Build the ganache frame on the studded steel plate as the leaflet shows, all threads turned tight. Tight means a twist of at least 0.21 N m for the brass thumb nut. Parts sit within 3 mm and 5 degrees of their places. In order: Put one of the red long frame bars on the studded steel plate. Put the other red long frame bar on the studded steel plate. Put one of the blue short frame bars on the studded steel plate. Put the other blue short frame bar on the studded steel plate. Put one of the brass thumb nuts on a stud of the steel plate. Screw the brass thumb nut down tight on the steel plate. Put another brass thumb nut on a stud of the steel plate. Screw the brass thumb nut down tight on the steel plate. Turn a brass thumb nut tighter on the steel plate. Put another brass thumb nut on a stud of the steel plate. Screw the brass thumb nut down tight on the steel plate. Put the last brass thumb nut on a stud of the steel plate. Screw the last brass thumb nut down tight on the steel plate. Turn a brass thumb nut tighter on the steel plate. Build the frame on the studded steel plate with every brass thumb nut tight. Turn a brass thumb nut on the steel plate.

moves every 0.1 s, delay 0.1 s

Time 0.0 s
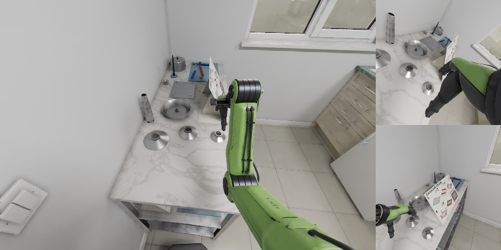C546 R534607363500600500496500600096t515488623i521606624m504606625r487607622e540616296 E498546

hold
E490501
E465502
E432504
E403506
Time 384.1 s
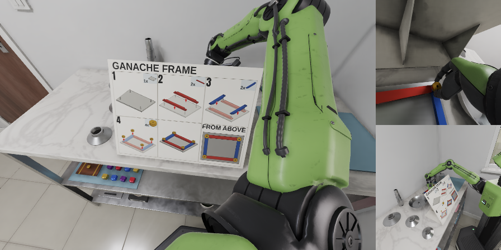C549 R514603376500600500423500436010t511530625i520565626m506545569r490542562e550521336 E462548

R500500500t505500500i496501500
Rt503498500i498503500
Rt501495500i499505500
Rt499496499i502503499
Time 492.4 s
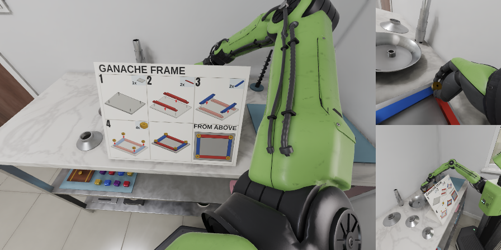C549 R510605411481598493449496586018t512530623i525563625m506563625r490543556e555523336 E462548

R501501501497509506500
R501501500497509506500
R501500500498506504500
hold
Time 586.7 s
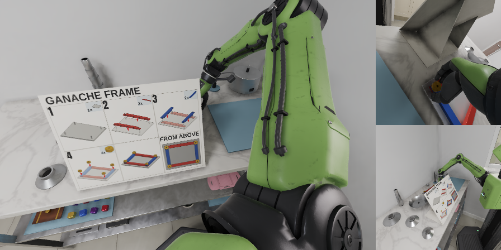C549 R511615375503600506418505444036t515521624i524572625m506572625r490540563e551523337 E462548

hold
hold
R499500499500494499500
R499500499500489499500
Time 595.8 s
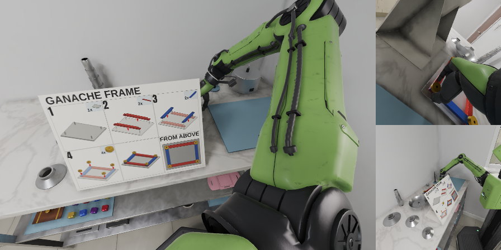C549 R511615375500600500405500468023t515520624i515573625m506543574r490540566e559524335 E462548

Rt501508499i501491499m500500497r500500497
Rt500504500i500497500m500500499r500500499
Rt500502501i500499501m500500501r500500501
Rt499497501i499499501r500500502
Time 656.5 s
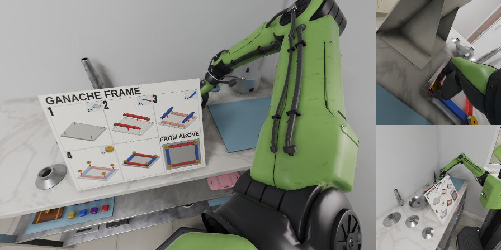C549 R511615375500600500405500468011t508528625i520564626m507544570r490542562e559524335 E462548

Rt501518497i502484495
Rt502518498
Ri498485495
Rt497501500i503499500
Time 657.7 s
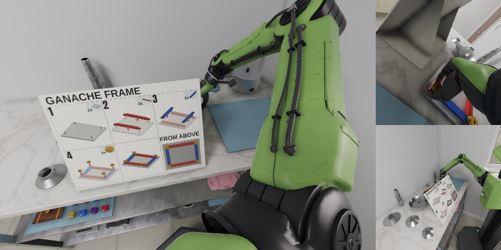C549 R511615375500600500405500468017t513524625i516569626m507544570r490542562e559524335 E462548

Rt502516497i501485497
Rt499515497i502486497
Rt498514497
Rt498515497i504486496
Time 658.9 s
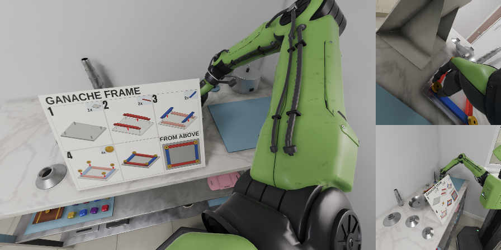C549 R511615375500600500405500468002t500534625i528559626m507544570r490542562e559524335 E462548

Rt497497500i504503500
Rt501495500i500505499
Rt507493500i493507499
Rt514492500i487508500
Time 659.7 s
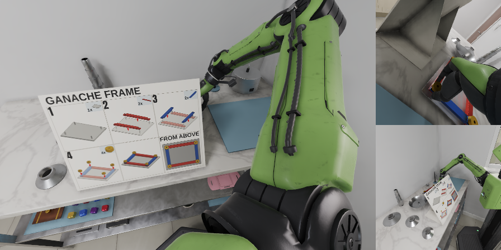C549 R511615375500600500405500468017t514524625i516568625m507544570r490542562e559524335 E462548

Rt498516497i502484497
hold
Rt497514497i503486496
Rt498515497i504486496
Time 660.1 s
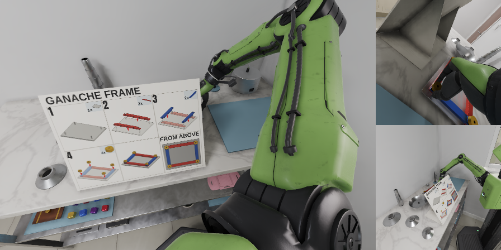C549 R511615375500600500405500468012t512527625i516564626m507544570r490542562e559524335 E462548

Rt499516496i505485495
Rt499517497
Rt501518497i503485495
Rt502518498i501485496
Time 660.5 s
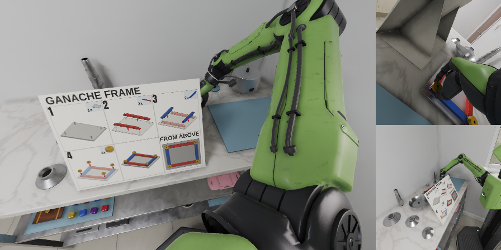C549 R511615375500600500405500468009t505529625i523562626m507544570r490542562e559524335 E462548

Ri500485496
Rt498503500i503497500
Rt497500500i503500500
Rt496498500i504502500
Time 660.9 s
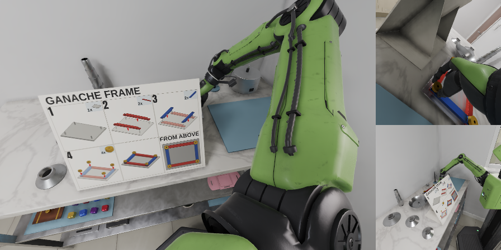C549 R511615375500600500405500468004t500533625i529559626m507544570r490542562e559524335 E462548

Rt499497500i502503500
Rt504494500i496506500
Rt511492500i489508500
Rt515493500i486507500
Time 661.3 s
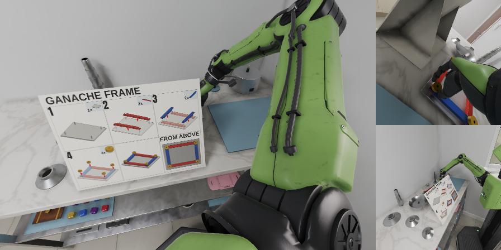C549 R511615375500600500405500468010t500529625i529564626m507544570r490542562e559524335 E462548

Rt512497500i488502500
Rt507504499i494495499
Rt503512498i499487498
Rt502516497i501484497
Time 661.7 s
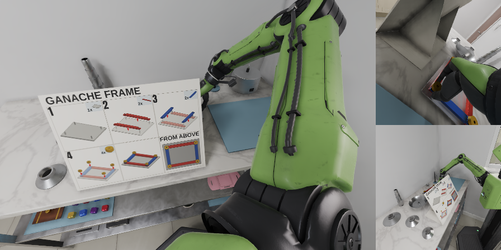C549 R511615375500600500405500468014t514526625i515566626m507544570r490542562e559524335 E462548

Rt498514497i502485496
Rt498514497i503486496
Rt497515497i504486496
Rt498516497i504486496
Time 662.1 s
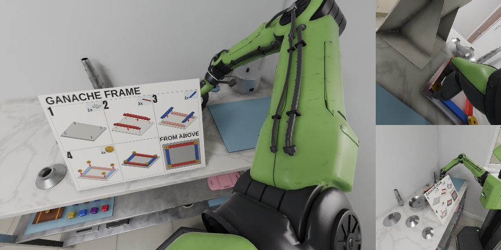C549 R511615375500600500405500468012t511527625i516564626m507544570r490542562e559524335 E462548

Rt498517497i504485496
Rt500517497i504484495
Rt502517498
Rt503517498i501484495
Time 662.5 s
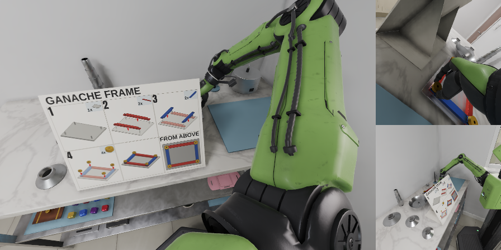C549 R511615375500600500405500468007t503531624i524562626m507544570r490542562e559524335 E462548

hold
Rt498501500i503498500
Rt497498500i504502500
Rt498496500i503503500
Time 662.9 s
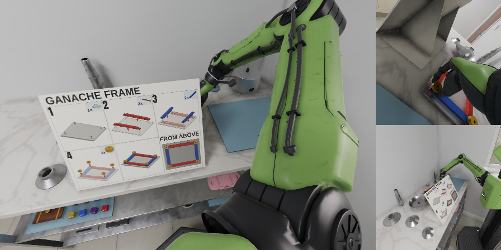C549 R511615375500600500405500468003t499534624i529559626m507544570r490542562e559524335 E462548

Rt502494501i499505500
Rt509492500i492508500
Rt514492500i486508500
Rt514494500i486505500
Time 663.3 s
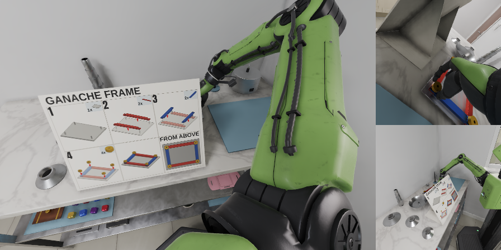C549 R511615375500600500405500468013t503528625i526566626m507544570r490542562e559524335 E462548

Rt509501500i492498500
Rt505510498i498490498
Rt502516497i501484497
Rt499515497i502485497
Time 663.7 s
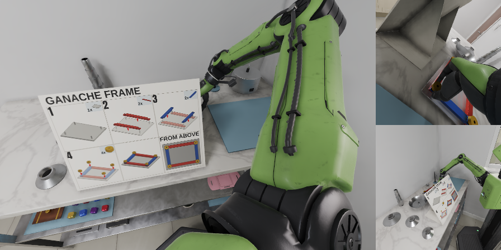C549 R511615375500600500405500468013t514527625i516566625m507544570r490542562e559524335 E462548

Rt498514497
Rt497514497i503486496
Rt498515497i504486496
Rt498516497i504485495
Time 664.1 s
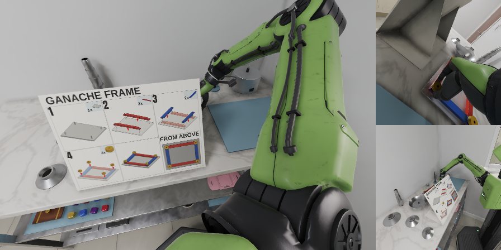C549 R511615375500600500405500468012t511527625i517564626m507544570r490542562e559524335 E462548

Rt499517497i504485495
Rt500518497i502484495
Rt502518498i501484496
hold
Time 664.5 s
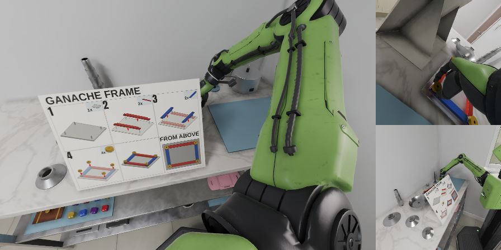C549 R511615375500600500405500468006t503532624i525561626m507544570r490542562e559524335 E462548

Rt498502501i503498500
Rt497499500i504501500
Rt497498500i505502500
Rt500497500i501504500
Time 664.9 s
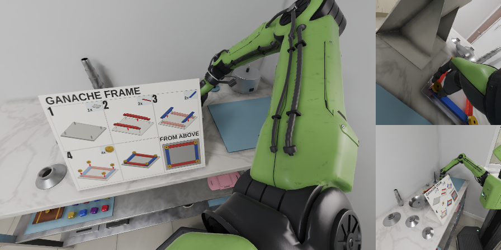C549 R511615375500600500405500468004t499533625i530560626m507544570r490542562e559524335 E462548

Rt506493500i495507500
Rt513492500i488508500
Rt515493500i486506500
Rt511498499i489501499
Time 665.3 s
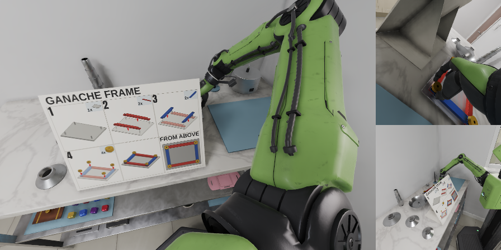C549 R511615375500600500405500468015t507526625i523567626m507544570r490542562e559524335 E462548

Rt506506499i495493499
Rt502513497i499486497
Rt501516497i501485497
Rt498514497i502486496
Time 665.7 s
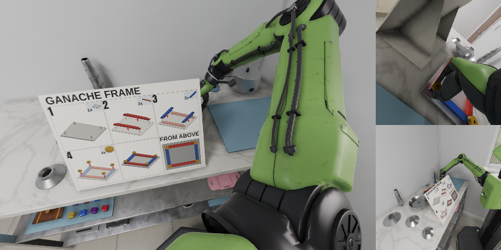C549 R511615375500600500405500468012t514527625i515565626m507544570r490542562e559524335 E462548

Rt497514497i503486496
Rt497515497i504486496
Rt498516497i505485496
Rt498517497
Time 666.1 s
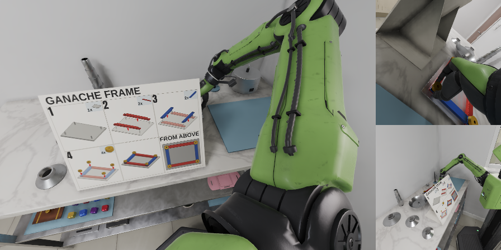C549 R511615375500600500405500468011t510528625i518564626m507544570r490542562e559524335 E462548

Rt499518497i503484496
Rt501518498i502484496
Rt503518498
Ri499485495
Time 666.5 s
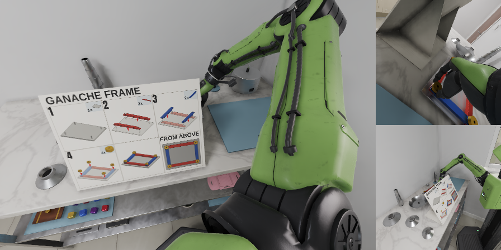C549 R511615375500600500405500468005t502532625i526561626m507544570r490542562e559524335 E462548

Rt498501500i503499500
Rt496497500i504502500
Rt498496500i502504500
Rt503494500i497506499
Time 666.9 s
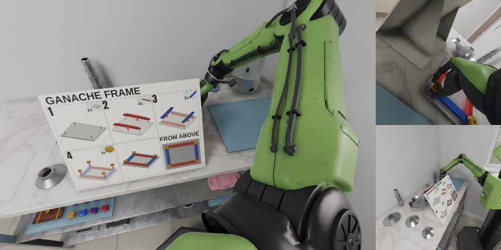C549 R511615375500600500405500468004t498533625i531560626m507544570r490542562e559524335 E462548

Rt510492500i490508500
Rt515492500i486507500
Rt513495500i488503500
Rt508503499i493496499
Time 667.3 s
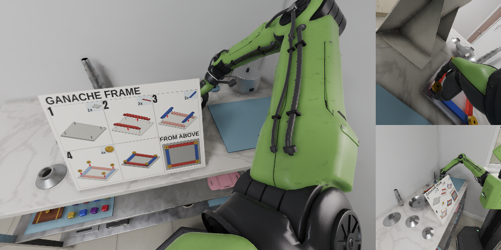C549 R511615375500600500405500468016t509525625i520568626m507544570r490542562e559524335 E462548

Rt504511498i498489498
Rt502516497i501485497
Rt498515497i502485497
hold
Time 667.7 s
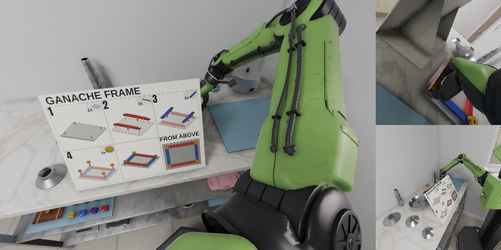C549 R511615375500600500405500468012t514527625i515565625m507544570r490542562e559524335 E462548

Rt497514497i503486496
Rt498515497i504486496
Rt498516497i505485496
Rt499517497i505485496
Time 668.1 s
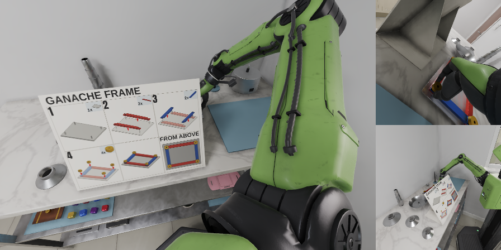C549 R511615375500600500405500468011t509528625i518564626m507544570r490542562e559524335 E462548

Rt500518497i503484495
Rt502518498
Rt503517498i498485495
Rt498502500i503498500
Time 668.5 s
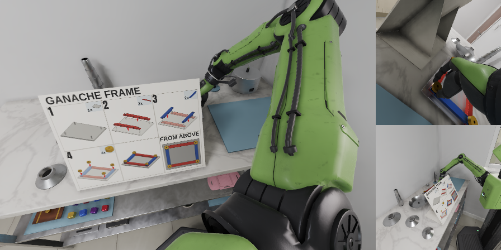C549 R511615375500600500405500468005t502532625i526561626m507544570r490542562e559524335 E462548

Rt497499500i505500500
Rt497497500i504502500
Rt501495501i500504500
Rt507493500i493507500
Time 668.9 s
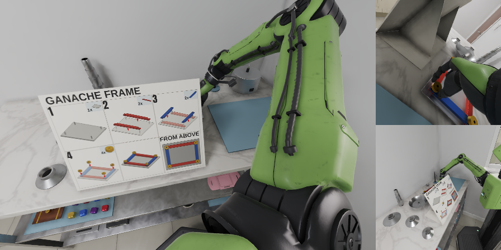C549 R511615375500600500405500468006t498532625i531561626m507544570r490542562e559524335 E462548

Rt513492500i487507500
Rt514494500i486505500
Rt510500499i491499499
Rt505508499i497492499
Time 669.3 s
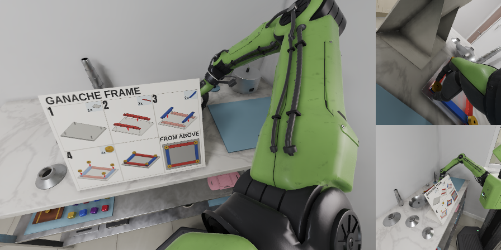C549 R511615375500600500405500468018t512524625i517569626m507544570r490542562e559524335 E462548

Rt503515497i501485497
Rt499515497i502485497
Rt498514497
hold
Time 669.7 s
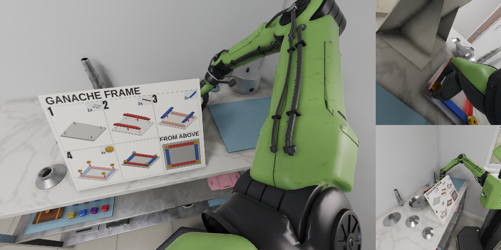C549 R511615375500600500405500468012t513528625i516564626m507544570r490542562e559524335 E462548

hold
Rt500514497i502486496
Ri503486496
Rt500515497
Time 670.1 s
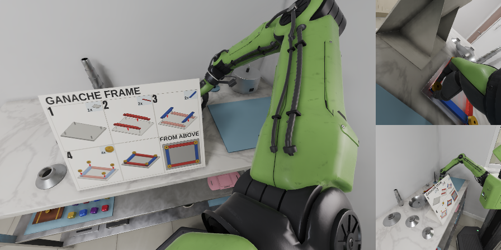C549 R511615375500600500405500468012t511527625i516564626m507544570r490542562e559524335 E462548

hold
hold
Rt504514497i501488496
Rt503508498i501493497
